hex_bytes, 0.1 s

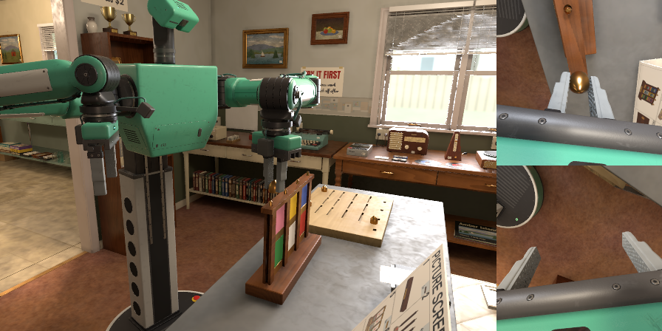R -289 208 671, 0 100 0, 20 0 -98, 110. L 64 244 760, 0 100 0, 70 0 -71, 25. Base. Camera 527, 0 25 97, 100 -1 0

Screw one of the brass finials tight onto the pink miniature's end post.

8008008008008008000007F97FE801800800800FFF800800800
